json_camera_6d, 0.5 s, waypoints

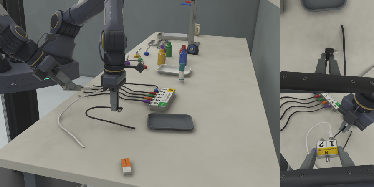R -246 -28 1025, 65 62 44, 56 1 -83, 54. L -87 46 1040, -2 95 32, -22 31 -93, 9. Camera 483, 2 -93 -37
{"right": {"position": [-0.246, -0.028, 1.025], "rotation": [0.517, -0.785, 0.340, 0.559, 0.010, -0.829], "gripper": 0.054}, "left": {"position": [-0.087, 0.046, 1.040], "rotation": [0.975, 0.088, -0.202, -0.220, 0.308, -0.926], "gripper": 0.009}}

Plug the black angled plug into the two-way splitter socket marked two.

{"right": {"position": [-0.208, -0.016, 0.991], "rotation": [0.505, -0.787, 0.354, 0.562, -0.011, -0.827], "gripper": 0.044}, "left": {"position": [-0.056, -0.026, 1.086], "rotation": [0.851, 0.145, -0.505, -0.524, 0.172, -0.834], "gripper": 0.000}}
